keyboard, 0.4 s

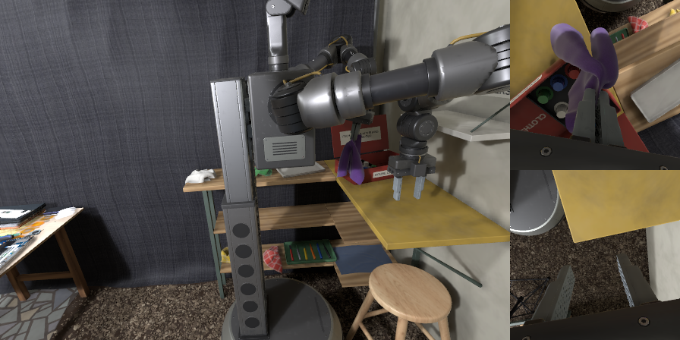R 422 386 705, 0 100 0, 100 0 1, 50. L 416 318 1148, -14 98 11, -78 -18 60, 3. Base. Camera 548, -3 36 93, 100 8 0

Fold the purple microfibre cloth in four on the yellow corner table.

L> z3
